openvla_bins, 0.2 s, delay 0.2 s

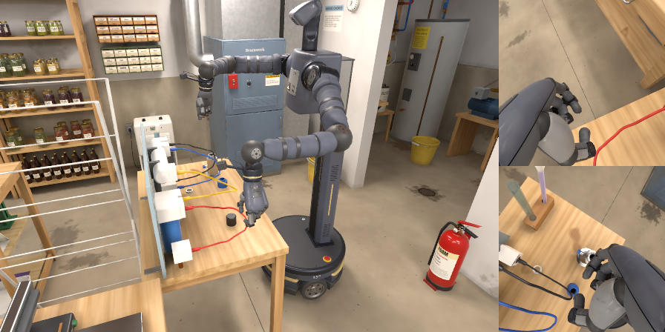R -224 -215 1384, 4 99 -12, -29 13 95, 13, tips 17 27 107, 17 67 107, 6 43 74, -10 41 66, -21 39 59. L -20 168 966, -27 68 68, -36 -73 59, 13, tips 17 -27 107, 17 -67 108, 7 -43 74, -10 -40 66, -22 -39 59. Base. Camera 766, -1 -89 -45

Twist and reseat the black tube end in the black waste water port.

132 125 127 125 129 127 36 128 128 128 128 128 128 128 128 128 128 128 128 128 128 128 128 128 128 128 128 128 34 128 128 128 128 128 128 128 128 128 128 128 128 128 128 128 128 128 128
